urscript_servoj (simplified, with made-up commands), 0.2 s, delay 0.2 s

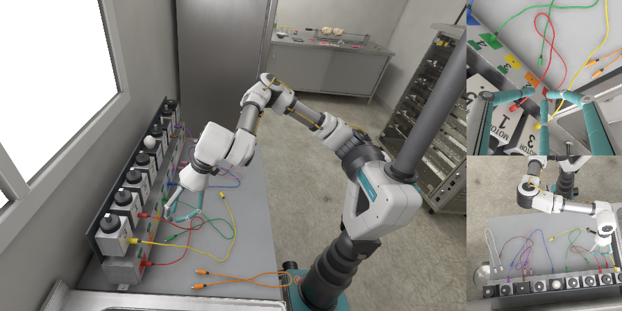R joints 120 18 -101 101 91 -72 -25, 666 78 181, 37 13 -92, -32 95 1, 19, tips 0 -27 199, 9 5 200, -9 5 199. Torso joints 274. Base. Camera 533 521 781, -4 -79 -61, -100 -2 9
servoj([2.0930, 0.3139, -1.7630, 1.7557, 1.5900, -1.2600, -0.4380])
rq_move(227)
set_thumb([0.000, -0.027, 0.199])
set_index([0.009, 0.005, 0.200])
set_middle([-0.009, 0.005, 0.199])
set_torso([0.274])
set_base([0.000, 0.000, 0.0000])

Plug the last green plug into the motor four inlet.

servoj([2.0641, 0.5791, -1.7502, 1.9571, 1.6175, -1.2012, -0.7812])
set_thumb([0.000, -0.026, 0.199])
set_index([0.009, 0.006, 0.200])
set_base([0.000, 0.000, -0.0001])
